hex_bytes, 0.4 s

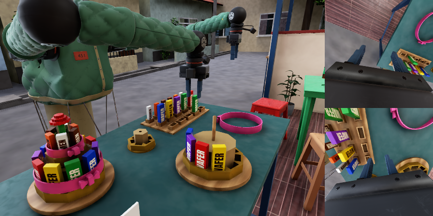R 123 236 803, 0 100 -1, 85 0 -52, 35. L 394 124 1139, 0 100 0, -48 0 -88, 74. Base. Camera 391, -1 34 94, 100 4 0

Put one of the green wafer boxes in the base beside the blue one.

BFD67D7EB7FE8078C7AE880080080080080080053C800800800
